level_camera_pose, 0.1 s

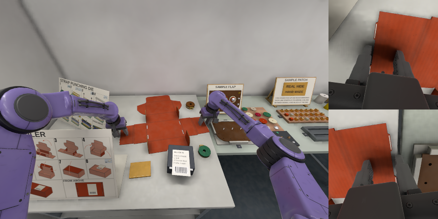R 253 605 539, -12 99 7, 98 10 17, 41. L -246 604 452, 8 99 11, 98 -10 17, 40. Base. Head -2 42. Camera 620, 0 67 74, 100 0 0
R563651385488599507598510517041 L438651363508599511598490517040 B500500500 E500500

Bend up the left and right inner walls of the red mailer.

R562651385488599507598510517040 L440651363509599512598489517040
